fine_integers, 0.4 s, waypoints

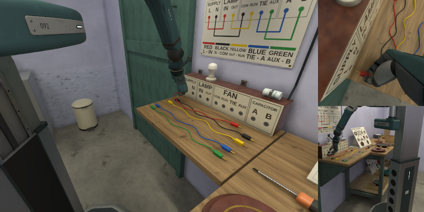R 475 474 45, -2 71 -71, 28 -68 -68, 3, tips 15 33 124, 16 56 126, 6 45 63. Base. Camera 339 -325 368, 2 89 -45, 100 -3 -2
47502,47380,4500,-23348,-3416,-1078,274,1550,3291,12443,1588,5640,12616,649,4491,6317,0,0,0

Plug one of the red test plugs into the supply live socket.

48124,47593,4560,-23493,-2941,-982,18,1594,4153,12204,1704,4777,12346,647,4495,6310,7,0,0
